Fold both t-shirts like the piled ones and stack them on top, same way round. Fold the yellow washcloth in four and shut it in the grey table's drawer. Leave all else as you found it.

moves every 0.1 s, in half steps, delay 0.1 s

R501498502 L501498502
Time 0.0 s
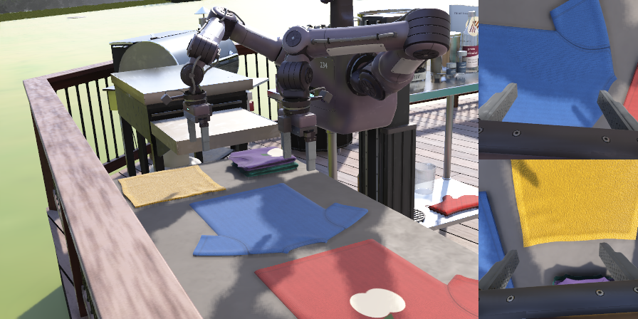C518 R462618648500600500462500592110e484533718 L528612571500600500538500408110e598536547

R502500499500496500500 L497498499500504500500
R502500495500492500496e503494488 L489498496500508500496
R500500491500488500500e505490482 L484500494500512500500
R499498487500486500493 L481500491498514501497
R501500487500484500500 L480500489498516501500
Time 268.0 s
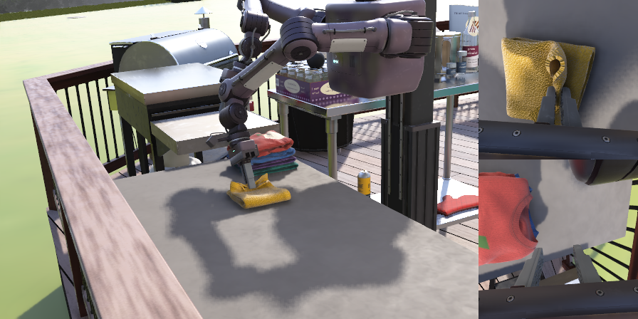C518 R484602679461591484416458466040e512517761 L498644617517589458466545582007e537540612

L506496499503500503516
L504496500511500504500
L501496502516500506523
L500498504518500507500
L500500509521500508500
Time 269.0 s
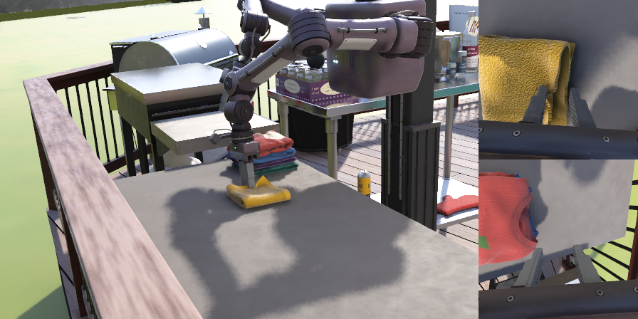C518 R484601679461591484416458466040e513517761 L496644624504599489462512592030e542536590

L492492527518500507504
L494478522513500505500
L496464515509500505510e506480493
L500454504505500502500
L508450488503500501515
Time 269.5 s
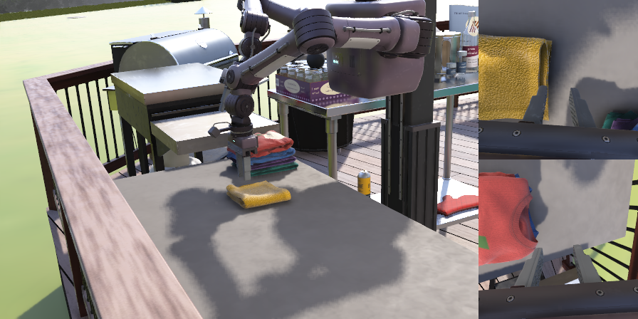C518 R484602679461591484416458466040e513517761 L494637629500600500462500593030e544532586

L516452467505500502500
L525458447511500504518
L532468429513500505500
L532478425512500503500
L521490454507500501500
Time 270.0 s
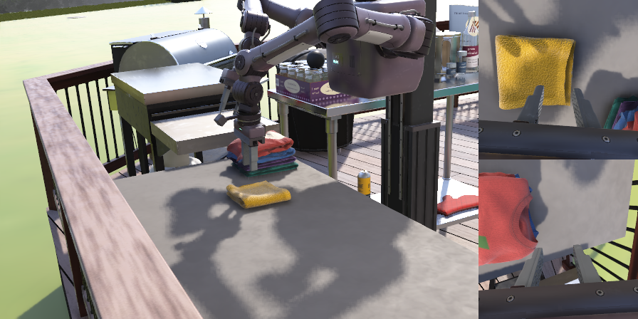C518 R484601679461591484416458466040e513517761 L500627614496600509462490592048e558526567

L510498487503500501500
hold
hold
hold
hold
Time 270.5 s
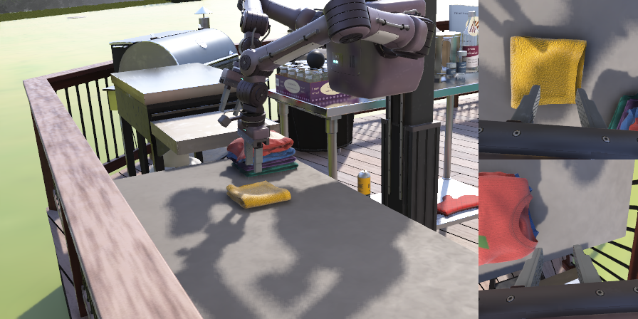C518 R484602679461591484416458466040e513517761 L501627612496599510462489592048e559526565

L505498491503500501500
L509498485
L510500483505500502500
L509502481508500503500
L510502478508500503500
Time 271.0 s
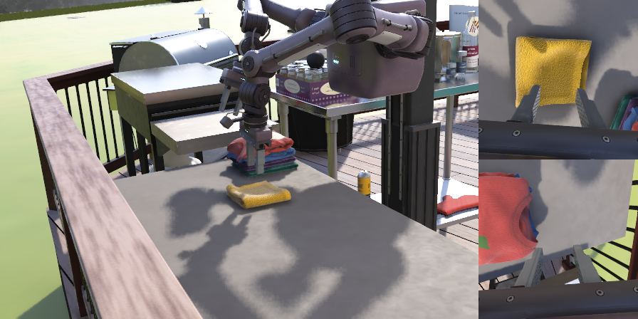C518 R484601679461591484416458466040e513517761 L502627609494599514462485591048e563527561

L512502477508500503500
L512504477508500503500e525504478
L512506477509500505500e524504481
L511508480509500505500
L511508480511500504503
